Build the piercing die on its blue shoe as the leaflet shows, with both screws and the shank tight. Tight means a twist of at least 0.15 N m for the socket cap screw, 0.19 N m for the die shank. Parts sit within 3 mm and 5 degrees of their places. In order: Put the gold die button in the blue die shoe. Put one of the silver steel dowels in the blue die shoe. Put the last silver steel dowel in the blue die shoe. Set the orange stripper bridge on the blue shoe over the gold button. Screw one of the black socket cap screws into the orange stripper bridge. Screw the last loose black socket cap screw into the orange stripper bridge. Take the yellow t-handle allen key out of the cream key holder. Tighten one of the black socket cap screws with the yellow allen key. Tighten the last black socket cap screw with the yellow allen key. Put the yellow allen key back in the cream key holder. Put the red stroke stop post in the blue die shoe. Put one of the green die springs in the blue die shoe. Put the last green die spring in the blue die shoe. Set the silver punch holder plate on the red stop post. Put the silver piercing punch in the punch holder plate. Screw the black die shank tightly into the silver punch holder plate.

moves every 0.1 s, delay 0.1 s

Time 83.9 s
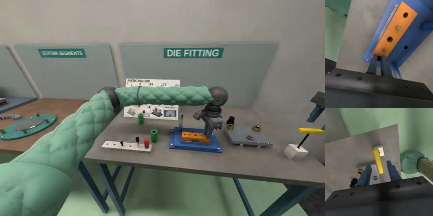C529 R657569335500600500489500401044e693549219 L555598351502600500494500600012e430553371

L498499499502557500500
L498499499502556500500
L499499499501556500500
L499499499502557500500
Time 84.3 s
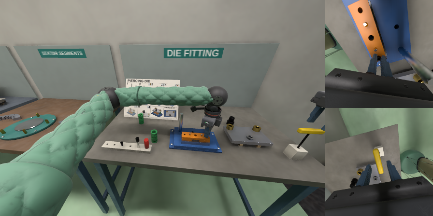C529 R657569335500600500489500401044e692549219 L555598351502600500570498571012e429553371

L499499499502557500500
L498499499502556500500e505505500
L498499499501557500500
L498499499501557500500e504503500
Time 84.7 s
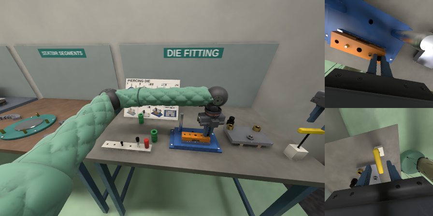C529 R657569335500600500489500401044e693549219 L555598351502600500599498485012e430556371

L498499499502556500500
L498499499502556500500
L498499499501556501500
L499499499501557501500e505502500
